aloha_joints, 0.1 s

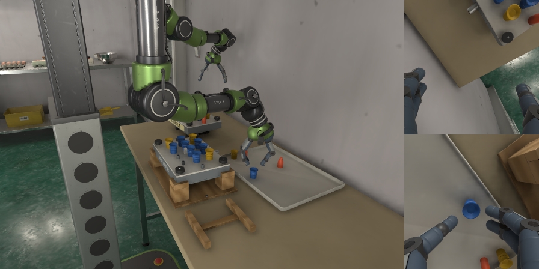R joints -9 -10 96 -27 -62 -128, 438 -197 72, -6 5 -100, -82 56 8, 40, tips 0 -29 146, 12 28 147, -12 28 146. L joints 16 48 40 -35 -110 -62, 647 449 240, 0 0 -100, -77 64 1, 126, tips 0 75 145, 12 -74 147, -12 -74 147. Torso joints 843. Base. Camera -156 -851 535, 45 80 -38, 87 -49 1
[0.285, 0.839, 0.704, -0.608, -1.912, -1.080, 1.00, 0.000, 0.075, 0.145, 0.012, -0.074, 0.147, -0.012, -0.074, 0.147, -0.166, -0.166, 1.679, -0.472, -1.081, -2.238, 0.32, 0.000, -0.029, 0.146, 0.012, 0.028, 0.147, -0.012, 0.028, 0.146, 0.843, 0.000, 0.000, 0.000]

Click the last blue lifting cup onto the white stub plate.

[0.285, 0.839, 0.703, -0.608, -1.912, -1.080, 1.00, 0.000, 0.075, 0.145, 0.012, -0.074, 0.147, -0.012, -0.074, 0.147, -0.165, -0.152, 1.592, -0.490, -1.016, -2.200, 0.31, 0.000, -0.029, 0.145, 0.012, 0.029, 0.146, -0.012, 0.028, 0.146, 0.843, 0.000, 0.000, 0.000]
